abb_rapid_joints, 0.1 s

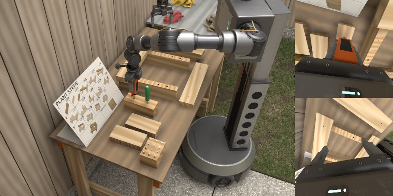R joints 120 43 -119 127 -71 13 68, 431 -289 311, 0 0 -100, -97 -23 0, 106. L joints 97 5 -128 67 -58 20 -53, 619 130 164, 0 0 -100, -48 -88 0, 42. Torso joints 803. Base. Camera 607 1426 1338, -4 -71 -70, -100 5 0
T_ROB_R: MoveAbsJ [119.8,42.6,-118.6,127.4,-71.0,12.6,68.0], vmax, fine, tool0;
T_ROB_R: g_MoveTo 105.7;
T_ROB_L: MoveAbsJ [96.6,4.9,-127.6,67.1,-57.5,19.7,-52.6], vmax, fine, tool0;
T_ROB_L: g_MoveTo 41.7;
Set_torso [803.1];
Set_base [0.0,0.0,0.0];

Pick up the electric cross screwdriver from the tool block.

T_ROB_R: MoveAbsJ [119.8,42.7,-118.6,127.6,-71.0,12.5,68.1], vmax, fine, tool0;
T_ROB_L: MoveAbsJ [101.5,5.9,-125.9,70.0,-60.6,22.0,-52.1], vmax, fine, tool0;
T_ROB_L: g_MoveTo 25.8;
